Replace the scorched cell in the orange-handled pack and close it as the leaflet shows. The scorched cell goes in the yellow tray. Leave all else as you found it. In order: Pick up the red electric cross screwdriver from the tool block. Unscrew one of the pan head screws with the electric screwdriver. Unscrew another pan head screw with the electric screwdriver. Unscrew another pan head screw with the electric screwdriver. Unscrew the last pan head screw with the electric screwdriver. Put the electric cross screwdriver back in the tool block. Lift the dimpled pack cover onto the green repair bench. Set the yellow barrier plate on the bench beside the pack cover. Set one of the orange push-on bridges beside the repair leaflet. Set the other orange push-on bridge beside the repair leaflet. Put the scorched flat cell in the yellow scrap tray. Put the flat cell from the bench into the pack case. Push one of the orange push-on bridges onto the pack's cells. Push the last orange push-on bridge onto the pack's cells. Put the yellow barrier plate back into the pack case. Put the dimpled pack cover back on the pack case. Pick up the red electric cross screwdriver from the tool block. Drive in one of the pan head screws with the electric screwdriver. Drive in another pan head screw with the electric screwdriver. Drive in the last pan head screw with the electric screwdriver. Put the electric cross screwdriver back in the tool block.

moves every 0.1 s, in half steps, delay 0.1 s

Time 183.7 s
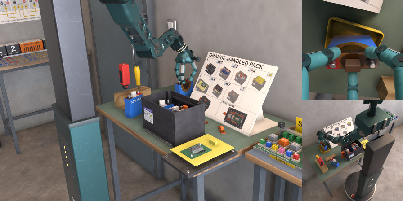C521 R535628660498600500402498479045t500469652i527516652m473516652e490570597

R496452499t500505499i494496498m506497498
R478436490500494500500t500501500i498499500m501499500
R452438479500484500500
R428458469500476500500i502501501
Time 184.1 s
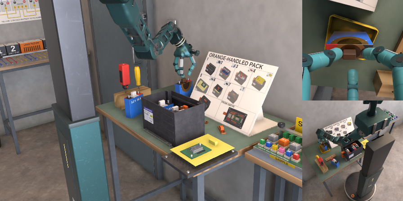C521 R532618659498600500403498476039t500472652i524514652m476514652e489571596

R412482461500470500500
R402506458498468499500
R402516460498466499500
R404520460500470500500
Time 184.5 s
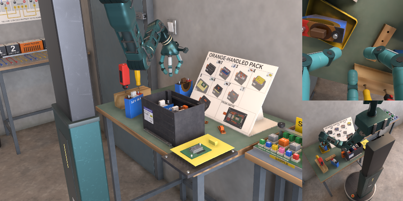C521 R512616650500600500411500454041t500470652i525514652m475515652e478582584

R404518458499478502500
R409508451499492502500
R413496445500502500500
R416486437500512500500
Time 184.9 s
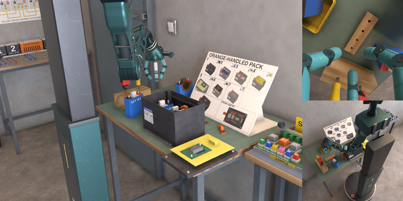C521 R493617641500600500416500446042t500470652i525514652m475515652e469588572

R417482435497516501500
R419484434497520501500
R425490436497520501500
R439502449500516500500
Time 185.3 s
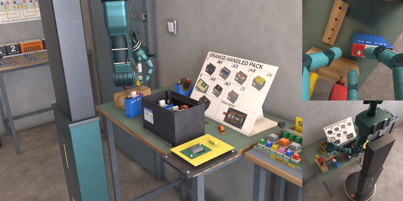C521 R478614629500600500410501456042t500470652i525514652m475515652e465590565

R457514466500512500500
R479514482
hold
hold
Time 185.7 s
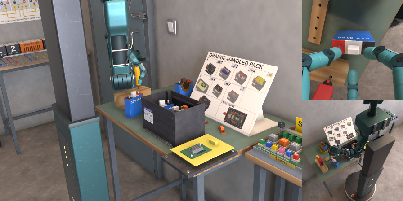C521 R470616622501600501408501462042t500470652i525514652m475515652e463591559

hold
R500500500
hold
R498502499
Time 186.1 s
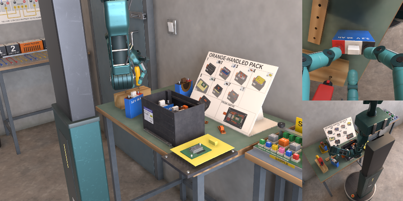C521 R470616623500600500408500462042t500470652i525514652m475515652e463591559

hold
hold
hold
R503520497499504502500t500502499i498499499m503499499
R505538493499508502500t500509497i488493495m512493495
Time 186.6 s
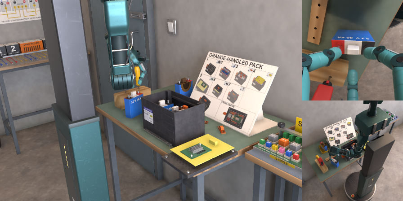C521 R470617623500600500407500462042t500470652i525514652m475515652e464591558

R505546493t500502499i497498499m503498499
R503544497500504500500t500509497i488493495m511493495
R500538500t500497502i505503503m494503503
R499530502t500497502
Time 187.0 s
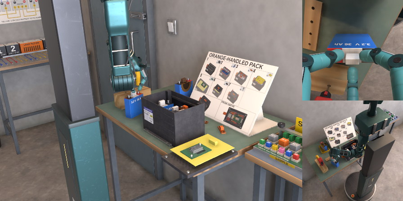C521 R471626622499600500406499466023t500477650i516509649m484509649e464591555

R501522498m491505505
Rm495503502
Rm499501500
hold
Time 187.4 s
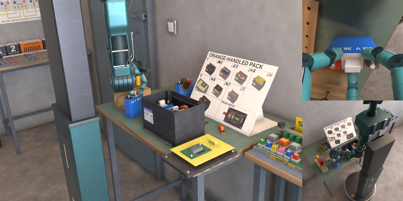C521 R471629622500600500406499466037t500473652i523513653m476514653e464592554

Rt500503500i497499500m503498500
Rt500505500i496497500m504497500
hold
Rt500505500i495497500m505497500
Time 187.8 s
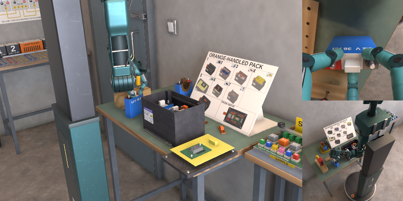C521 R471629622500600500406500466031t500476652i520512653m479512653e464592554

Rt500505500i495497500m505497500
Rt500505500m501500500
Rt500505500i495497500
Rt500505500i495497500
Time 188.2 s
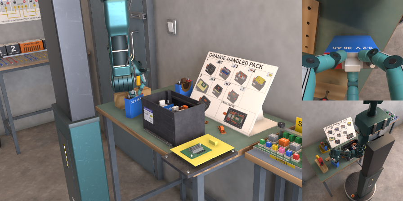C521 R471629622500600500406500466022t500481652i516509653m481511653e464592554

Rt500505500i495497500
Rt500505500i495497500
Rt500505500i495497500
Rt500505500i495497500
